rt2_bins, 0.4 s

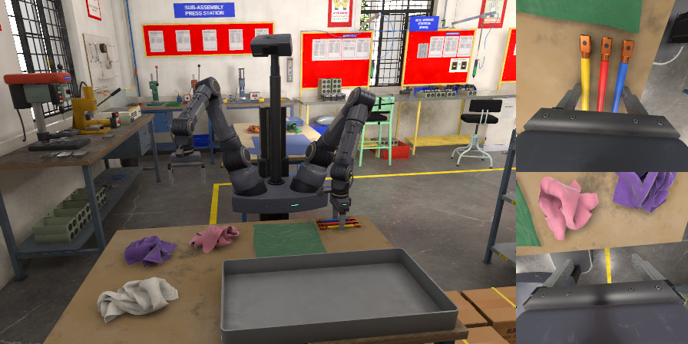R 325 -398 214, 0 0 -100, 0 -100 0, 110. L 353 210 12, 0 0 -100, -100 -1 0, 75. Base. Camera 1583 -213 665, -95 7 -32, 8 100 -3

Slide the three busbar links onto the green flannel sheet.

0 128 128 128 128 128 128 0 128 128 128 128 128 128 104 128 128 128
